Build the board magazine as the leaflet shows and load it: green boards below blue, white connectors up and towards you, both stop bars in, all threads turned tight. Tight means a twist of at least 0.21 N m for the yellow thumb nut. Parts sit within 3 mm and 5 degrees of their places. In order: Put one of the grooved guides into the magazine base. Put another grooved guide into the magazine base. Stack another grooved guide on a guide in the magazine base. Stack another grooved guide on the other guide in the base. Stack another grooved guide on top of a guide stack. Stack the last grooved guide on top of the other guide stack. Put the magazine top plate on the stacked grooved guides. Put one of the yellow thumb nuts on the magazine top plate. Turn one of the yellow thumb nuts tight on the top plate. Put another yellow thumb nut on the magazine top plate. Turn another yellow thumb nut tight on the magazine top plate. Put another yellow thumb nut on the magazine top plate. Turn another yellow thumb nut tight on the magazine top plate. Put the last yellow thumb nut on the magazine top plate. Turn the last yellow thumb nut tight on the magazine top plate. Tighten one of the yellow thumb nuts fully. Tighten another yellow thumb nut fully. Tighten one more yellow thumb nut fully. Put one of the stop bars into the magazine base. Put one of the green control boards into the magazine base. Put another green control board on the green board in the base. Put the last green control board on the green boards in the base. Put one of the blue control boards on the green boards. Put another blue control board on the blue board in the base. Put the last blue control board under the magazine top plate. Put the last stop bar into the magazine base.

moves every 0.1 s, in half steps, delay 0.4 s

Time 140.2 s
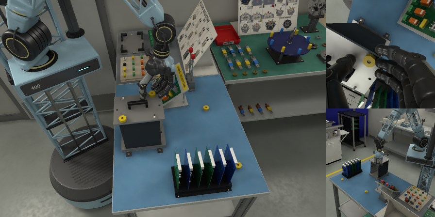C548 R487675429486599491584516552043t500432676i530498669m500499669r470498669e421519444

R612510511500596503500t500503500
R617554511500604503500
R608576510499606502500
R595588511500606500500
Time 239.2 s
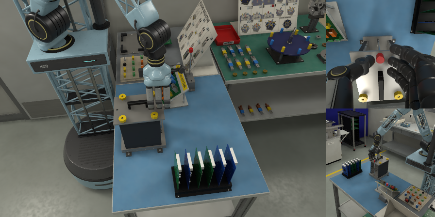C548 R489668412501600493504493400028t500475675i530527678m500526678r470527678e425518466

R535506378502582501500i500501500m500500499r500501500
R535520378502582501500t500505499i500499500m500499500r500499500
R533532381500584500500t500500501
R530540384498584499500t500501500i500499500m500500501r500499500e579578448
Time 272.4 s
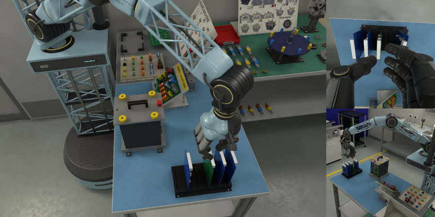C548 R535670356496600500401496490016t500480676i530519678m500519678r470519678e456563429

hold
R499500502
R499500502
hold
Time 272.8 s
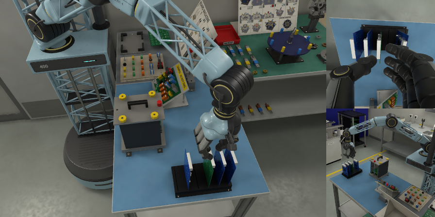C548 R535670356496600500401496490016t500480676i530519678m500519678r470519678e456564429

hold
R502528501
R505556503499500502500
R504572505
R503562502
R497544500498500499500
R496530499
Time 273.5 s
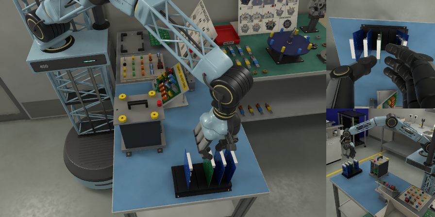C548 R535672356496600499401496490016t500480676i530519678m500519678r470519678e457564429

R496522499
R493520500
hold
R497504500
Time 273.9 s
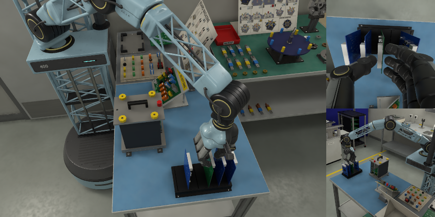C548 R536685357495600499401495490016t500480676i530519678m500519678r470519678e460570428

hold
hold
hold
Rt500499500
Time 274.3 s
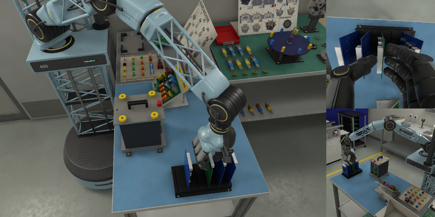C548 R535689357496600499401495490016t500480676i530519678m500519678r470519678e460571428

hold
R503498500
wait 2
Rt500498501
hold
Rt500502501i500496500m500496500r500496500
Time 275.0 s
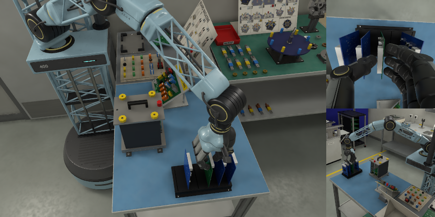C548 R535689357496600499401496490015t500480675i530519678m500519678r470519678e460571428

Rt500504501i500495500m500495500r500495500
Rt500505500i500494500m500495500r500495500
Rt500500499i500494500m500495500r500495500
Rt500506498i500497499m500497499r500497499
Rt500515494i500493497m500493497r500493497
Rt500525489i500490495m500490495r500490495
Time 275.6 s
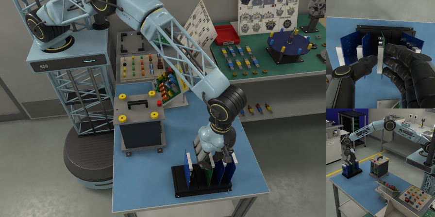C548 R535689357496600499401496489011t500482676i530516678m500516678r470516678e460571428

Rt500525488i500488495m500489495r500488495
R497488500t500525488i500487495m500487495r500487495
R497468500i500487494
R500448500
R500436500
R500420500
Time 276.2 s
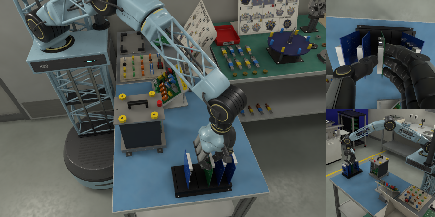C548 R535689357496600499401495489007t500484676i530514678m500514678r470514678e460571428

R498398499
R488384504
R466388510
R440400516
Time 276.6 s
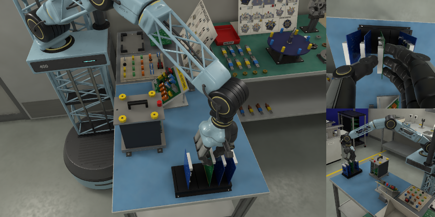C548 R535680357496600499401496490007t500484676i530514678m500514678r470514678e458567429

R415410520
R398420523
R389430525
R385438524
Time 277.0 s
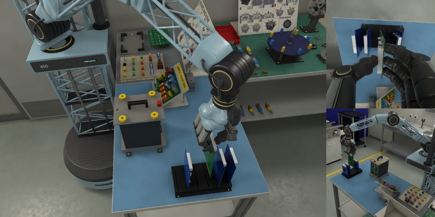C548 R533659358496600498401496490007t500484676i530514678m500514678r470514678e453556433

R381446523
R376452523
R375458522502500501500
R375468522503498492500
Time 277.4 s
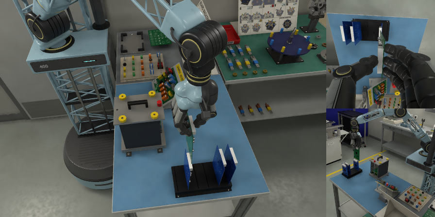C548 R513642362496600498401496490007t500484676i530514678m500514678r470514678e438536441

R376476520504500481500
R373482520505500469500
R369488523507500463500
R367496526506500460500
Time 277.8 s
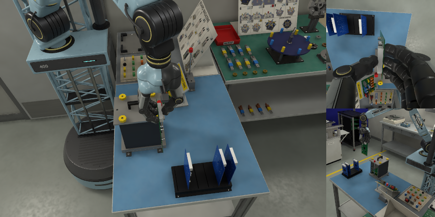C548 R489632367497600498401497490007t500484676i530514678m500514678r470514678e421521450

R365506525506500460500
R368516524506500460500
R374526526505500462500
R378536527505500462500
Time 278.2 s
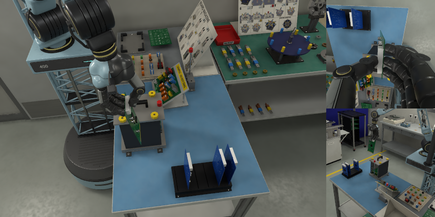C548 R464628371516599501402516489007t500484676i530514678m500514678r470514678e397509459

R383548530507500463500
R390560530507500463500
R400574530505498462500
R411582533505498462500e487532390
